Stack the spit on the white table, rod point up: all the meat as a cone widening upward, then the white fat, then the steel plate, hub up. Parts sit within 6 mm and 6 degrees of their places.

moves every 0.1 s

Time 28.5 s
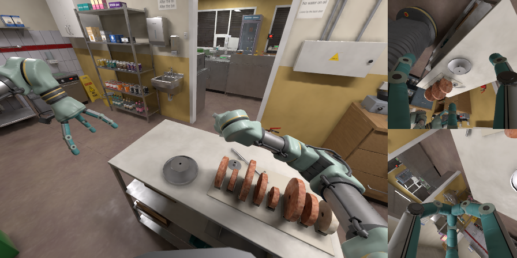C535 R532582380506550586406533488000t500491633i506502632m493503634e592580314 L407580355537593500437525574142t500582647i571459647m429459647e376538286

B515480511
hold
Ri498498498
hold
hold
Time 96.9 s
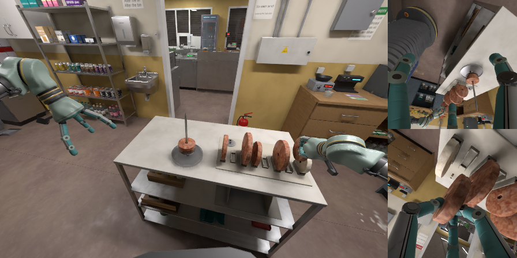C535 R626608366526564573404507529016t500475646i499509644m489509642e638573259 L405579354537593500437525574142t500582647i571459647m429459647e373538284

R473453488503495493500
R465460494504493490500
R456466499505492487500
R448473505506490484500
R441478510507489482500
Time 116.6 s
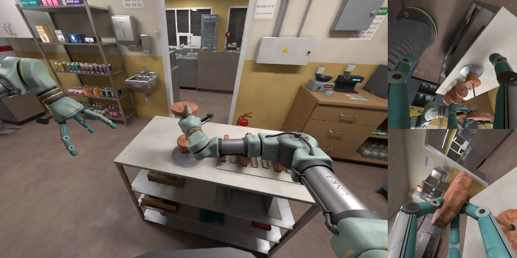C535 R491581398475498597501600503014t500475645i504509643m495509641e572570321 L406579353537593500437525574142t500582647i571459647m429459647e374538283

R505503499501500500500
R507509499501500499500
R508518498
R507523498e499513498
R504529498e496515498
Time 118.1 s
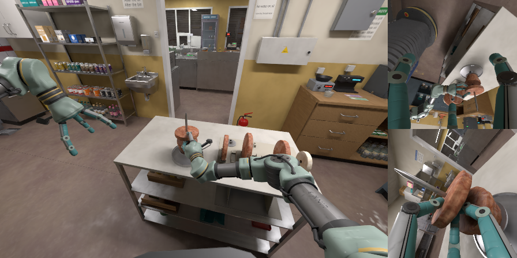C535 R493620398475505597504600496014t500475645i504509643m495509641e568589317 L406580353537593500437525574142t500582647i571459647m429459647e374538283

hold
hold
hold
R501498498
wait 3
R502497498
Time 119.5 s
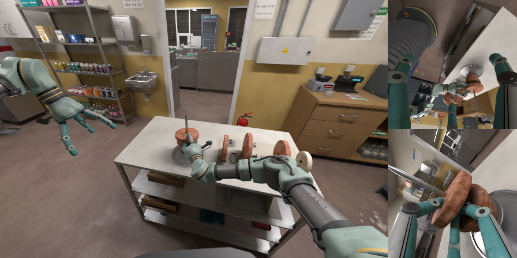C535 R493622398475506597504600495014t500475645i504509643m495509641e568590317 L406580353537593500437525574142t500582647i571459647m429459647e374538283

Rt500500501i499500500m501500500
R502498497t500499500i501501500m499501500
R502498497t500497500i502501500m498501500
R502499497t500497499i503501499m497501499
R502499496499500500500t500492500i512503501m488504502
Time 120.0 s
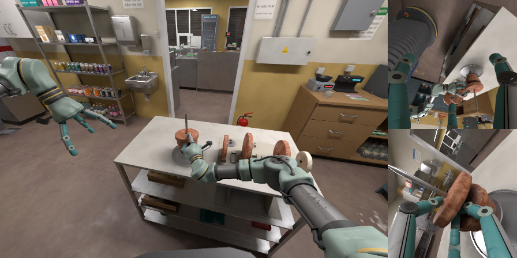C535 R493622398475506597504600495023t500472646i507513643m491512642e568590317 L406580353537593500437525574142t500582647i571459647m429459647e374538283

R503499494494500498500t500494501i519506502m483505504
R504499490489500497500t500498500i522507502m480506504
R504500486485500496500t500502500i519505501m482504503
R505501483485500496500t500502500i515502501m486501502
R505501481489500497500i510498501m490499502
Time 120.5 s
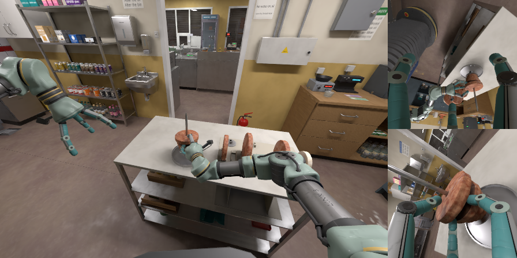C535 R494623394476521595508598480056t500469646i533520646m467519647e571586318 L406580353537593500437525574142t500582647i571459647m429459647e374538283

R506502479493500498500i506497501m494498501
R507502478i501496500m499497500
R507501477i496496500m502497499
R508499472i491498500m508498499
R509496469i491499500m508499499
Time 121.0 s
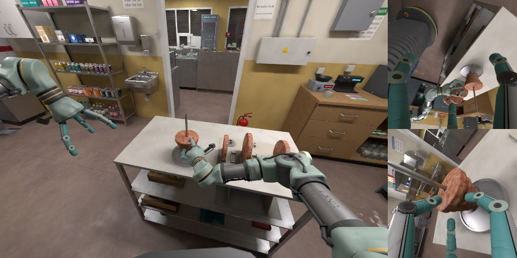C535 R496624385476525594509597476053t500469646i532516647m468516647e575586317 L406580353537593500437525574142t500582647i571459647m429459647e374538284

R508495475
Rm504499500
hold
hold
Rm501500500
hold
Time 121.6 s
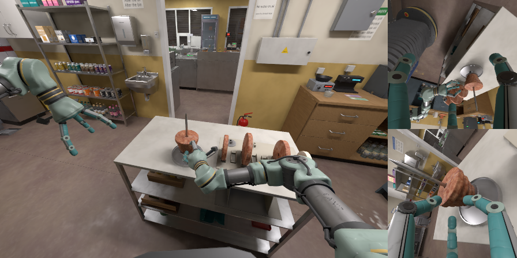C535 R498623381476525594509597476047t500469646i527516646m473515647e578588315 L406580353537593500437525574142t500582647i571459647m429459647e374538284

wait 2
R506498498498505506500e499501500
R512497498497510511500e500508497
R516496498495514516500e501515494
R518495498495516518500e500519492
R519495498495517519500
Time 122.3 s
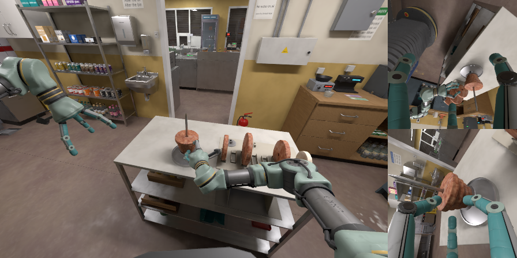C535 R501623380484527595493596472047t500469646i527516646m473515647e579591314 L406579353537593500437525574142t500582647i571459647m429459647e374538284

R519495498495517519500
R520495498495517519500
R519495498495517519500
R519495498495517519500
R519495498495517519500
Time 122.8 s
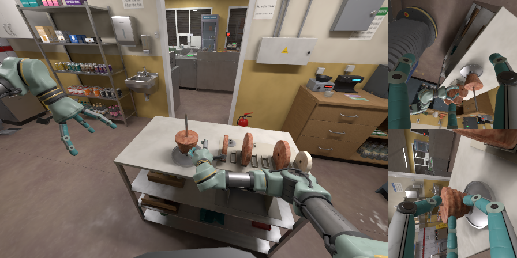C535 R509621380498531595463588471047t500469646i527516646m473515647e579599310 L406580353537593500437525574142t500582647i571459647m429459647e374538284

R519495498495517519500
R519495498495517519500
R519494498495517519500
R519495498495517519500
R520494499495517519500
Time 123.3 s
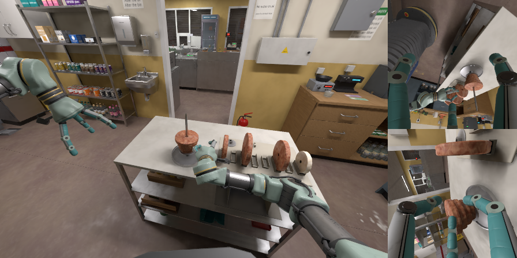C535 R516620380510538592436573477047t500469646i527516646m473515647e577606307 L406580353537593500437525574142t500582647i571459647m429459647e374538284

R520495499495517518500e493511495
R520495499495517518500e492510495
R519494498495517518500e491510496
R519494498495517519500
R520494499495517519500
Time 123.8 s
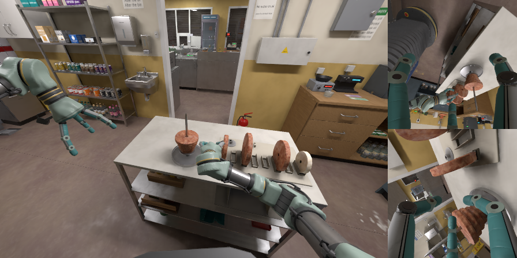C535 R524619379520548585416554489047t500469646i527516646m473515647e574610304 L406580353537593500437525574142t500582647i571459647m429459647e374538284

R520495499495517519500
R520494499495517519500
R520495498495517519500
R520494498495517519500
R520495499495517519500
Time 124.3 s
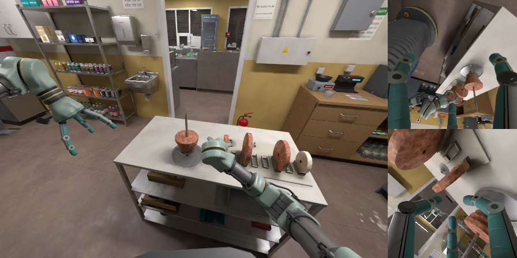C535 R531617379524559577405531507047t500469646i527516646m473515647e570615302 L406579353537593500437525574142t500582647i571459647m429459647e374538284

R520495499495517519500
R520495499495517518500
R519495499495516517500
R514495499497512513500
hold
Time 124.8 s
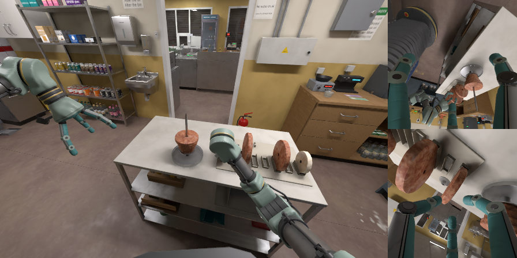C535 R538616379525570567404509526047t500469646i527516646m473515647e564618301 L406579353537593500437525574142t500582647i571459647m429459647e374538284

hold
hold
R502499498
hold
R502500500
R503507506
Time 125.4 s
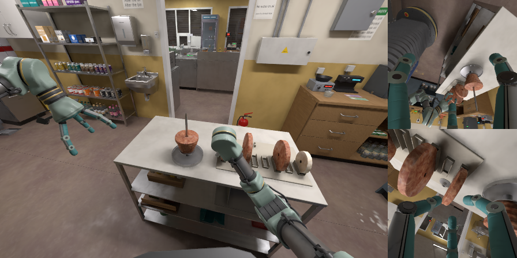C535 R539616379524571567404506529047t500469646i527516646m473515647e563618300 L406579353537593500437525574142t500582647i571459647m429459647e374538284

R504516514
R507525523
R508530529499499501500
R509532532
R509532531
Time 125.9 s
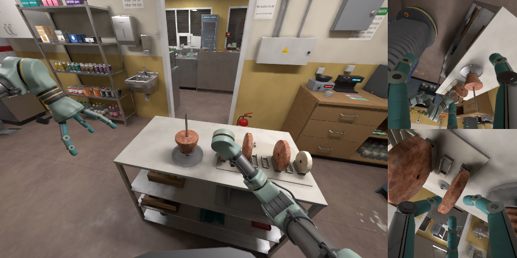C535 R541625387524571566404506528047t500469646i527516646m473515647e569615302 L406579353537593500437525574142t500582647i571459647m429459647e374538284

R508528527
R506521521501500500500
R504513512
hold
hold
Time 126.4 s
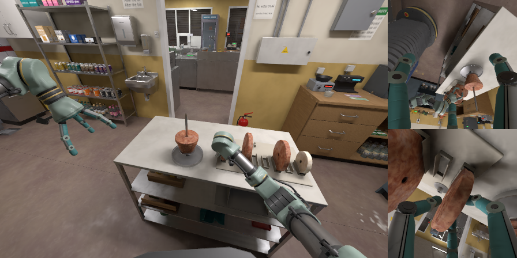C535 R543634395524571566404506528047t500469646i527516646m473515647e571612304 L406579353537593500437525574142t500582647i571459647m429459647e374538284

hold
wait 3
Rt500504500i496498500m505497500
hold
Rt500504500i496498500
Rt500504500i496498500m505497500
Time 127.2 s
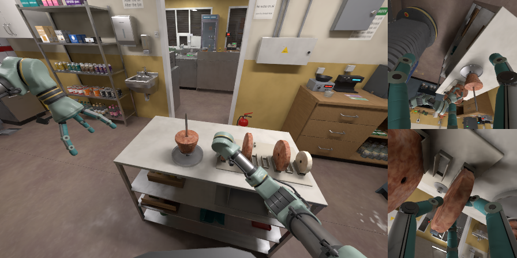C535 R543634395524571566404506528039t500473646i524514646m477513647e571612304 L406579353537593500437525574142t500582647i571459647m429459647e374538284

Rt500504500i496497500m505497500
Rt500504500i496497500
Rt500499500i496497500m500500499
Ri495497500m499500499
hold
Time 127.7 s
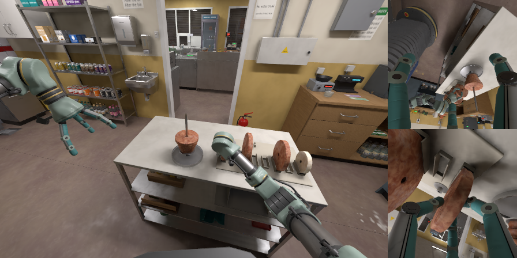C535 R543634395524571566404506528033t500473647i519512647m480512646e571612304 L406579353537593500437525574142t500582647i571459647m429459647e374538284

Ri495496500
Ri495496499
Ri494496499
Ri494495499
Ri494495499
Ri494495499
Ri494495499
Rt500501500i494494499
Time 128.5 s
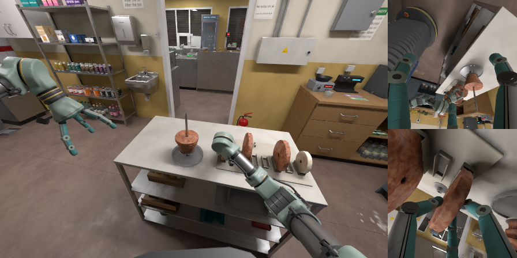C535 R543634395524571566404506528029t500472647i512510648m479512646e571612304 L406579353537593500437525574142t500582647i571459647m429459647e374538284

Ri493494498
Ri493493498
Ri496495497m501499500
Rt500516494i482487487m516490492
Rt500529486i469479471m531482479
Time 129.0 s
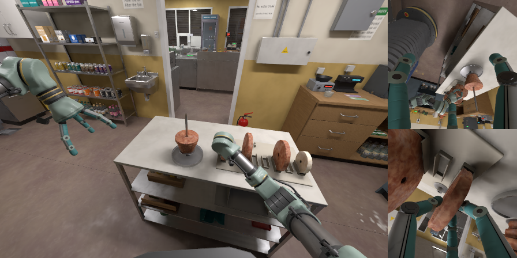C535 R543634395524571566404506528024t500472647i507508647m482510646e571612304 L406579353537593500437525574142t500582647i571459647m429459647e374538284

Rt500536479i463475459m537479469
R501498499i471475466m528483475
R501494499i471475466
R501486499e499492506
R501477498t500533481m528482475
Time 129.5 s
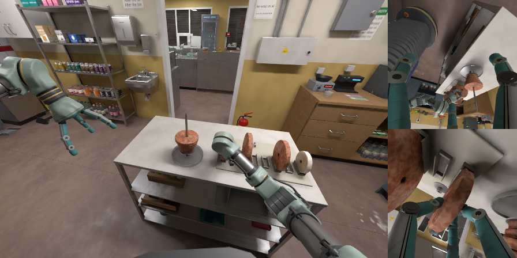C535 R543634395524571566404506528016t500475646i499508643m489508642e571612304 L406579353537593500437525574142t500582647i571459647m429459647e374538283

R500468497
R498461492501500499500
R495454487501499498500
R493452486503496494500
R490457489505493490500m529482475
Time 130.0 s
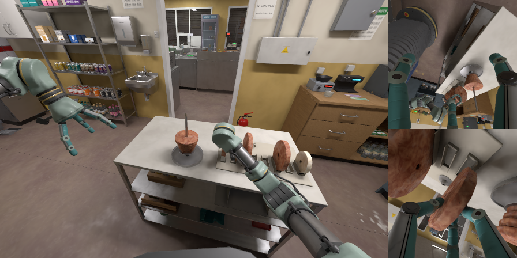C535 R541620393524570567404507527016t500475645i499508643m489508642e569609306 L405580353537593500437525574142t500582647i571459647m429459647e374538283

R489464493507490485500
R488470496508488481500
R488473498509486479500
R488474499509486479500
R487474498509486479500
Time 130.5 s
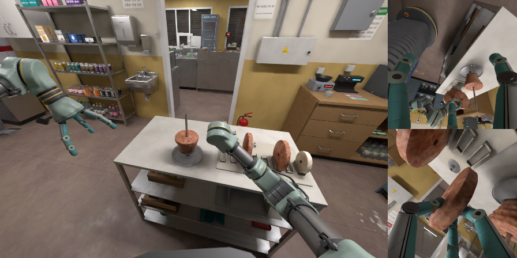C535 R537608392528557577405528513016t500475645i498508643m489508642e570606308 L406580353537593500437525574142t500582647i571459647m429459647e374538283

R487474498509486479500
R487474498509486479500
R488474499509486479500
R488474499510485479500
R488474499510485479500e516477508
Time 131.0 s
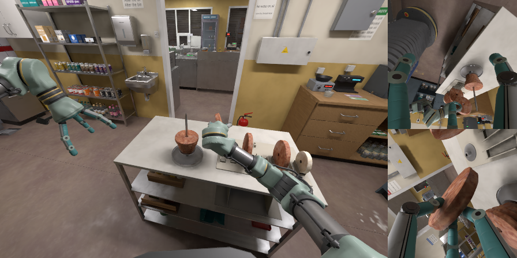C535 R531599393526541588415552501016t500475645i498508643m489508642e574601311 L406580353537593500437525574142t500582647i571459647m429459647e374538283

R489474499509485479500
R488474499509486479500
R489474499509486479500
R488474499509486479500
R489474499510486479500
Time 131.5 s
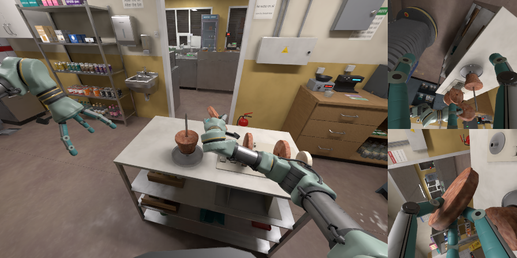C535 R526589393517524595434574493016t500475645i498509643m489508642e580592313 L406580353537593500437525574142t500582647i571459647m429459647e374538283

R488474499509486480500
R488475499509486480500
R487476500509486480500
R484479500509486479500
R479483500509486480500
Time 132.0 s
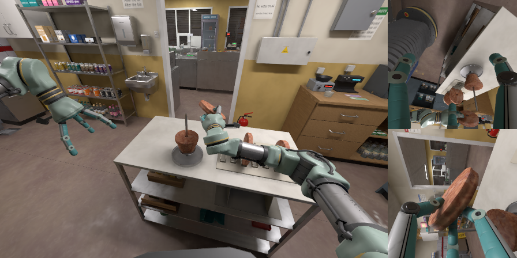C535 R520580394503511599458590492016t500475645i498509643m489508642e585582315 L406580353537593500437525574142t500582647i571459647m429459647e374538283

R472487501509486480500
R466493502509487481500e490479509
R460498503509487482500
R455503503508488482500
R451506504508488483500
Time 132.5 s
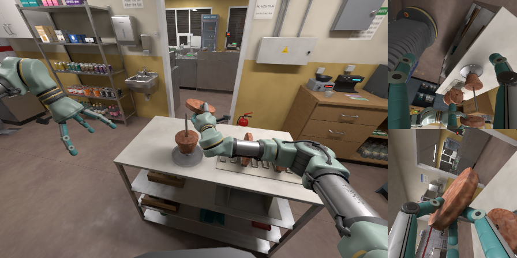C535 R507578395487501599483598497016t500475645i498509643m489508642e582575318 L405580353537593500437525574142t500582647i571459647m429459647e374538283

R449508504508488483500
R456507503507490486500
R471504501505493490500
hold
hold
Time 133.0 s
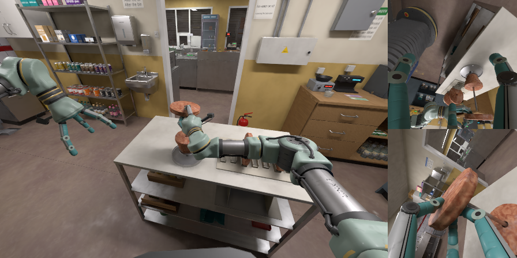C535 R491581397475498597501600503016t500475645i498509643m489508642e573573321 L406580353537593500437525574142t500582647i571459647m429459647e374538283

hold
hold
R501497498
R502500498502500498500
R506505498503500494500
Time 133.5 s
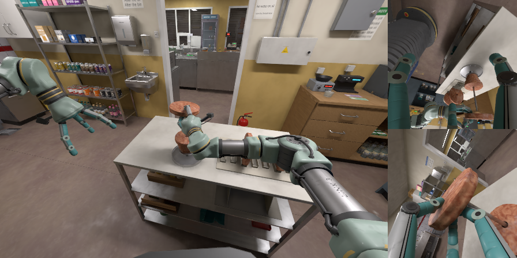C535 R491581397475497597502600503016t500475645i498509643m489508642e573573321 L406580353537593500437525574142t500582647i571459647m429459647e374538283

R508511498504500491500
R508517498504501492500
R505521498
R503525498502500497500
R501529498501500499500e494514498
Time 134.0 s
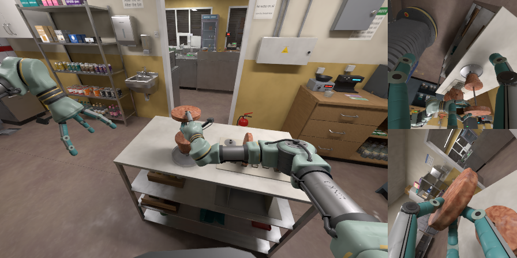C535 R493589397475497597511599506016t500475645i498509643m489508642e573576320 L406580353537593500437525574142t500582647i571459647m429459647e374538283

R501534499499500499500e492516498
R501540499e491519497
R501545499497500499500
R501545499497500499500
R501541499496500499500
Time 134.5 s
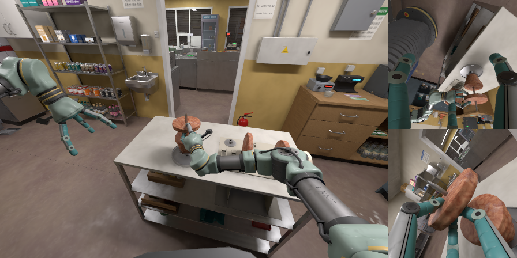C535 R493606397475500597512599503016t500475645i498509643m489508642e571583319 L406580353537593500437525574142t500582647i571459647m429459647e374538283

R501534499496500499500
R501526499497500499500
R501517499497500500500
R501509499
R501502499
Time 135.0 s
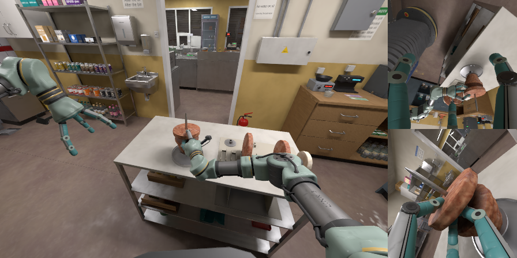C535 R493615397475505597513599498016t500475645i498509643m489508642e570587318 L406580353537593500437525574142t500582647i571459647m429459647e374538283

hold
R501498498501500500500
hold
hold
R501498498500500500500t500518492i484486485m516490489
Rt500499500i499500500m501500500
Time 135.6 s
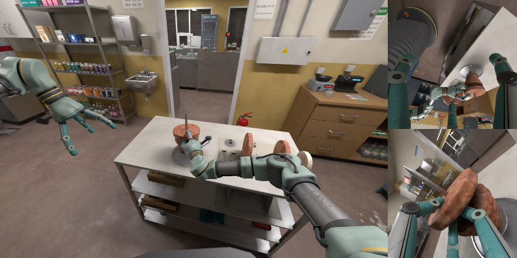C535 R492616397475505597513599498017t500475645i498509643m488508642e569588317 L406580353537593500437525574142t500582647i571459647m429459647e374538283

R502498497t500498500i501501500m499501500
Rt500497500i503501500m498501500
Rt500497500i503500499m498501500
R502499496499500500500t500492500i512503500m493503501
R503499494493500498500t500493501i525506501m489505503
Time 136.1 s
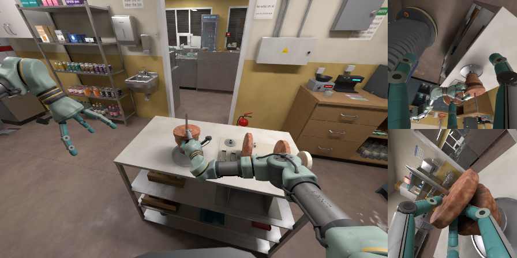C535 R493616397475506597513599497029t500468646i505514644m483512644e570588318 L406580353537593500437525574142t500582647i571459647m429459647e374538283

R504499490487500496500t500497501i529508501m486505503
R505499485483500495500t500502501i527506500m487505503
R505501481482500495500i520503499m489504502
R506502479486500496500i514499499m492502501
R506503478491500498500i508495500m496501501
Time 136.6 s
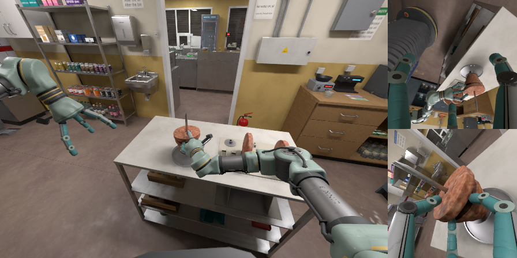C535 R494617391476526593518596478059t500469647i538522645m467517647e573582319 L406580353537593500437525574142t500582647i571459647m429459647e374538283

R507504476i502494501e508500498
R508503475i497493502m501500501e508503497
R509500471i490497502m504497500
R510498467i488499501m506497499
R508496473m506498499
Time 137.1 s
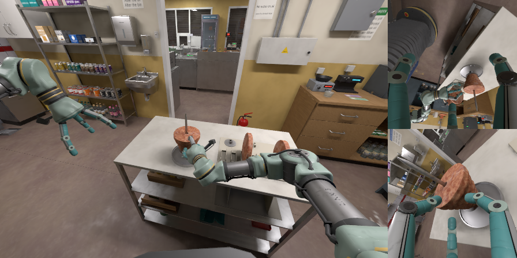C535 R497618381476528593519595476051t500469647i531516647m470516647e578583317 L406580353537593500437525574142t500582647i571459647m429459647e374538284

Ri494500500
hold
R501498497
hold
hold
R517498497498505506500
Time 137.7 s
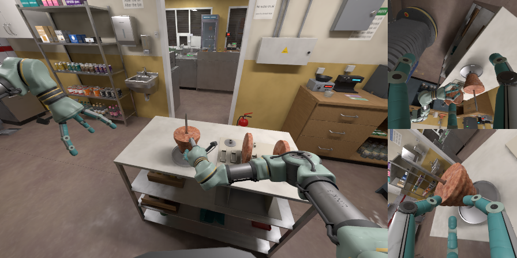C535 R497617379476529593519595476047t500469647i527516647m473516647e579584316 L406580353537593500437525574142t500582647i571459647m429459647e374538284

R533498495497510511500
R547498493495515517500
R552497492495517519500
R554497493495518520500
R554497493495518519500e530511481
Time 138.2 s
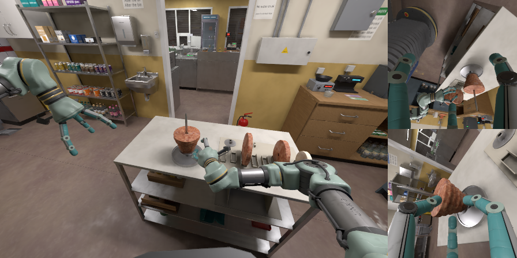C535 R513617377486530594496595469047t500469647i527516647m473516647e589589311 L406580353537593500437525574142t500582647i571459647m429459647e374538284

R553497493495518519500e529508481
R553497493495518519500
R554496493495518520500
R554497493495519520500
R554497493495518520500
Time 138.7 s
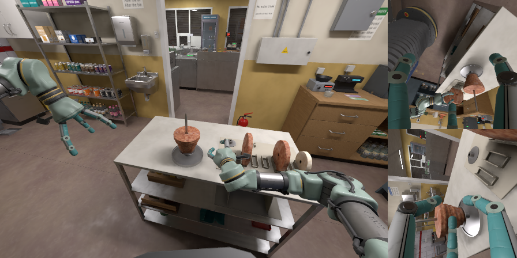C535 R533617374501535594464588468047t500469647i527516647m473516647e601592302 L406580353537593500437525574142t500582647i571459647m429459647e374538284

R554497493495518519500
R554496493495518519500
R554496493495518519500e527493480
R553496494495518520500
R554497494495518520500
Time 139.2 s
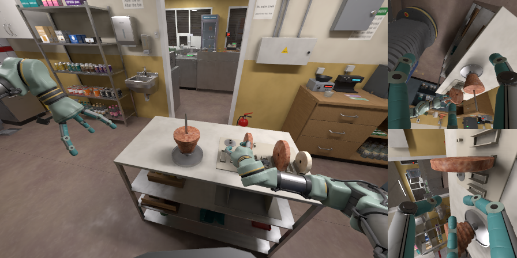C535 R554616372513543590436573474047t500469647i527516647m473516647e612591294 L405580353537593500437525574142t500582647i571459647m429459647e374538284

R554497494495518520500
R554497493495518519500
R553496493495518519500
R553496493494518519500
R554496493494518520500
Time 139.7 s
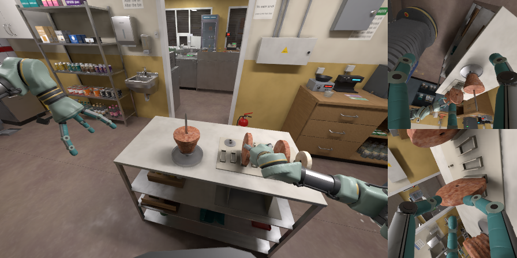C535 R574615369521553582415552488047t500469647i527516647m473516647e622586284 L405579354537593500437525574142t500582647i571459647m429459647e373538284

R554496494495518520500
R554496494495518520500
R554496494495518519500
R554496493495518519500
R554496493495518519500
